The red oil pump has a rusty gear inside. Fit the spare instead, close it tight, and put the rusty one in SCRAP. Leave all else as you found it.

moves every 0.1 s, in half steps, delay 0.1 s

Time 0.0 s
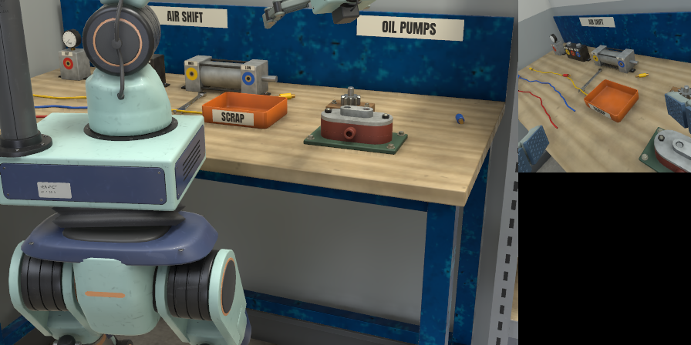C521 R521552584464544582592501540138e480464531

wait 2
R498504501497500503500
R498512504490500506500
R498520507482500510500
R496528511478500514500
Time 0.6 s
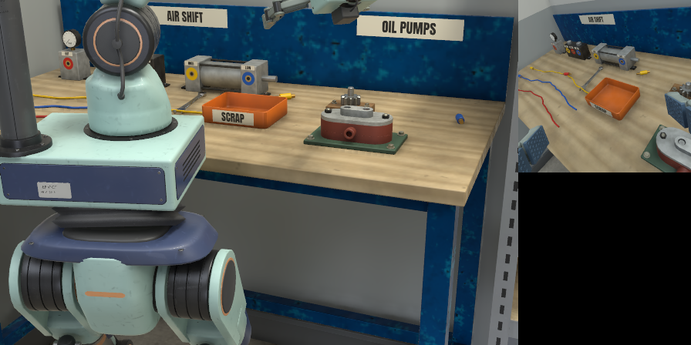C521 R521555585462548579592508540138e481464532

R495534512473500515500e509504526
R498538513466502516500e507504533
R497542515460502515500e506504535
R502546514456506514500e504506536
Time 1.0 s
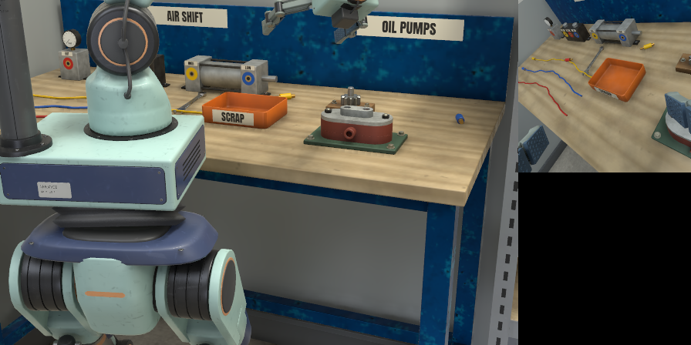C521 R520562587456559568590526535138e483465538

R503548516452508512500e501506541
R507546518450510506500e498506544
R511546519449514502500e493506548
R517542523451516497500e490506550
